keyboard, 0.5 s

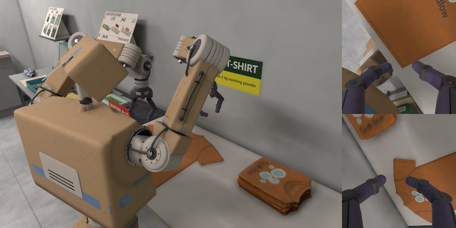R 137 472 964, 21 97 12, -95 23 -21, 31, tips 0 -29 145, 0 19 144. L -150 514 1020, -7 100 -5, 97 8 23, 33, tips 0 30 145, 0 -19 144. Base. Camera 1579, -2 44 90, 100 5 0

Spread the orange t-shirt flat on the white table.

R> d5 f33 w31 i1 q17 l5 z14 index 0 5 1 L> a5 f28 s10 q17 j2 z12 index 0 -4 1
